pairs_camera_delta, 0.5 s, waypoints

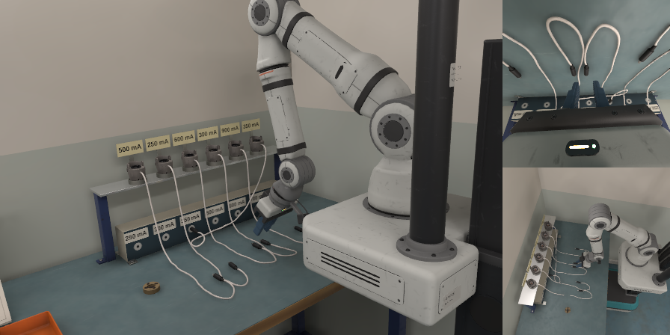R 30 166 1213, -36 70 61, -71 22 -67, 26. Camera 545, -6 -96 -26

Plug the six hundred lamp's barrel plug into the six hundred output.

position x=-26 y=+18 z=+30 rotation rx=+0.8 ry=+5.0 rz=+1.5 grip=-5
